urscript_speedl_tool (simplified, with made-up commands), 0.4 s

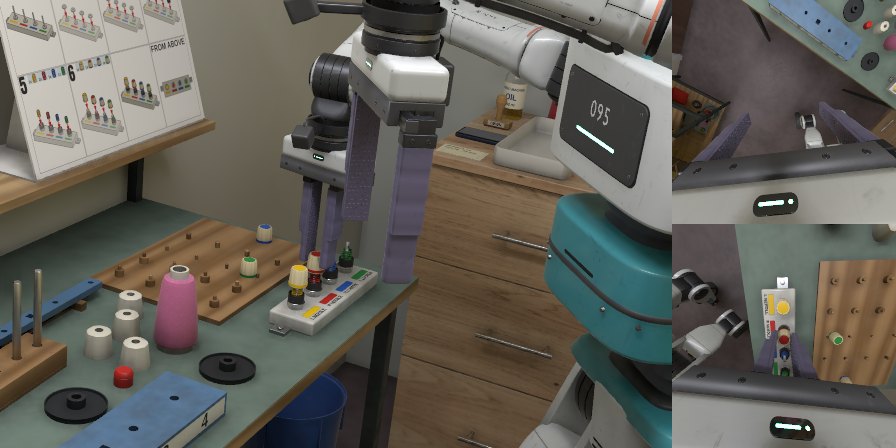R 39 612 1472, 0 100 0, -81 0 58, 24. L 73 354 908, 0 100 0, -23 0 97, 128. Camera 696, 4 36 93, 99 -11 0

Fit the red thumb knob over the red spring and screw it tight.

right: speedl(in_tool([-0.001, -0.001, 0.000, 0.00, 0.00, 0.99]), a=5)
right: rq_move(255)
left: speedl(in_tool([0.000, 0.000, 0.000, 0.00, 0.00, 0.00]), a=5)
left: rq_move(0)
